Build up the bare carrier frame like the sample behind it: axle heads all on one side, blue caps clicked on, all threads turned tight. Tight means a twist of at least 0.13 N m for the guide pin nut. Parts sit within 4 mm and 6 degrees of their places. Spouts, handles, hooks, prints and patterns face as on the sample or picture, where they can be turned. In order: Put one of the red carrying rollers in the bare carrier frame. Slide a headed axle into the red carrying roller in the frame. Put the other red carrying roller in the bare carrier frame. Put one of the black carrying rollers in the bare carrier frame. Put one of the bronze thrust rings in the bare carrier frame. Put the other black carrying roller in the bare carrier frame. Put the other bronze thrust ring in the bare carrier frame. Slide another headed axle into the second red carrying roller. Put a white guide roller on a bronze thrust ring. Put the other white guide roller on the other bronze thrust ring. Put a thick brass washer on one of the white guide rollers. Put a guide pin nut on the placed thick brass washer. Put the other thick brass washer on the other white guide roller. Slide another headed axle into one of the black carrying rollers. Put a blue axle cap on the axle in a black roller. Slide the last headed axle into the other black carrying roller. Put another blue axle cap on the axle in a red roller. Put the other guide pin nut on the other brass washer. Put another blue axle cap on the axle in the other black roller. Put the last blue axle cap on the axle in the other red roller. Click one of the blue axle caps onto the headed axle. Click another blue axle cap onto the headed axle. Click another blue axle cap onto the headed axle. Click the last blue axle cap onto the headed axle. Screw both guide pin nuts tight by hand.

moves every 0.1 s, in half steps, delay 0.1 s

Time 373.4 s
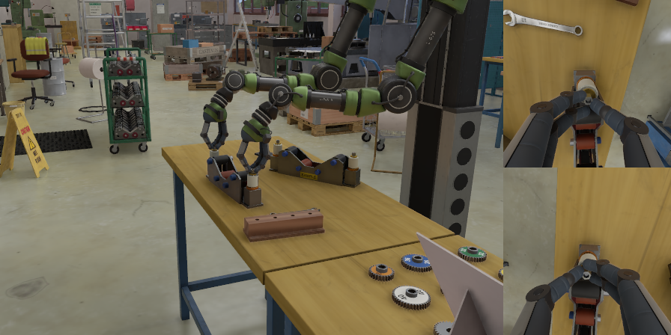C518 R466620689493600498587507550001t500487646i512503644m488509646e570563714 L501619619491600500405491472001t500512646i512490646m488498644e609563620

R504496498 L502500499
hold
hold
hold
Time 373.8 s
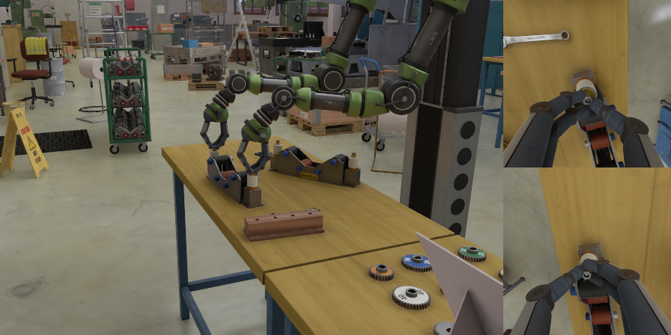C518 R466620689492600498593508535001t500487646i512503644m488509646e572564713 L501619619489599499401489488001t500512645i512490647m488498644e611563618

Rt500506498m500495499 Lt500495498i500504499
Rt500501500m500499500 Lt500499500i500501500
Rt500499500i500501500m500501500 Lt500501500i500499500m500499500
Rt500497500i500503500m500502500 Lt500503500i500498500m500497500
Rt500496499i500505500m500504499 Lt500504499i500496500m500495500
